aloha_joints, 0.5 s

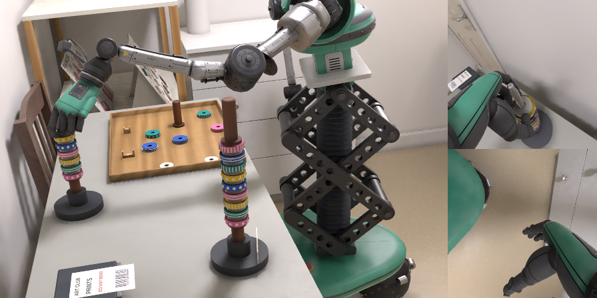R joints 37 68 -121 99 -158 35 -73, 7 -357 518, -69 16 -70, 60 -42 -68, 96, tips 15 -12 123, 21 106 124, 4 106 125, -13 107 122, -28 104 102. L joints 65 41 -23 56 18 -73 70, 686 532 964, 35 -12 -93, -34 -94 0, 20, tips 17 -22 108, 17 -70 110, 6 -43 68, -10 -41 60, -21 -40 55. Torso joints 240. Base. Camera 243 1763 1460, 5 -91 -41, -100 -2 -7
[1.140, 0.710, -0.402, 0.975, 0.317, -1.280, 1.223, 0.21, 0.017, -0.022, 0.108, 0.017, -0.070, 0.110, 0.006, -0.043, 0.068, -0.010, -0.041, 0.060, -0.021, -0.040, 0.055, 0.640, 1.184, -2.116, 1.721, -2.756, 0.606, -1.269, 1.00, 0.015, -0.012, 0.123, 0.021, 0.106, 0.124, 0.004, 0.106, 0.125, -0.013, 0.107, 0.122, -0.028, 0.104, 0.102, 0.240, 0.000, 0.000, 0.000]

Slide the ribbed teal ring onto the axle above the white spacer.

[1.134, 0.713, -0.401, 0.985, 0.318, -1.286, 1.225, 0.71, 0.015, 0.010, 0.123, 0.016, -0.106, 0.123, 0.006, -0.043, 0.074, -0.010, -0.041, 0.064, -0.022, -0.040, 0.058, 0.638, 1.185, -2.116, 1.720, -2.760, 0.604, -1.266, 1.00, 0.015, -0.012, 0.123, 0.021, 0.106, 0.124, 0.004, 0.106, 0.125, -0.013, 0.107, 0.122, -0.028, 0.104, 0.102, 0.240, 0.000, 0.000, 0.000]
